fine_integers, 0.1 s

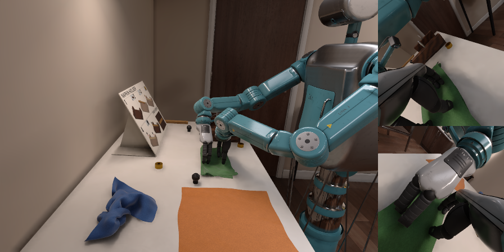R 531 -15 15, 0 0 -100, -2 100 0, 46, tips 15 16 124, 21 77 125, 4 77 125. L 461 -22 15, 0 0 -100, -2 100 0, 46, tips 15 -16 125, 21 -77 125, 4 -77 125. Base. Camera 605 895 436, 0 -95 -30, -100 -2 4
53099,-1468,1522,367,-31407,-35,4609,1513,1602,12445,2107,7728,12525,388,7693,12486,46074,-2164,1518,312,-31413,51,4573,1502,-1616,12460,2111,-7676,12524,398,-7700,12523,0,0,0

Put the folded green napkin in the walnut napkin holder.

53094,-1570,816,352,-31406,6,4584,1501,1623,12449,2124,7757,12488,388,7714,12500,46074,-2160,918,329,-31414,8,4565,1491,-1581,12480,2124,-7688,12564,398,-7755,12478,-7,1,0
